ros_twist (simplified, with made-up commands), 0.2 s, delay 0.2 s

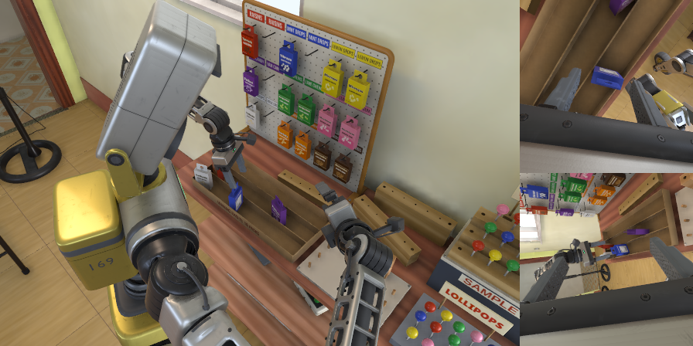R 405 -126 355, 23 85 -47, 26 -52 -81, 110. L 312 252 145, 19 -18 -96, -70 -72 0, 66. Base. Camera 62 -569 1002, 26 66 -70, 92 -38 -1

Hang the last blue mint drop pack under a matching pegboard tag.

right_twist: {linear: {x: 0.000, y: 0.000, z: 0.000}, angular: {x: 0.00, y: 0.00, z: 0.00}}
right_gripper: {position: 0.110}
left_twist: {linear: {x: -0.002, y: 0.000, z: -0.001}, angular: {x: 0.00, y: 0.00, z: 0.00}}
left_gripper: {position: 0.066}
cmd_vel: {linear: {x: 0.000, y: 0.000}, angular: {z: 0.00}}
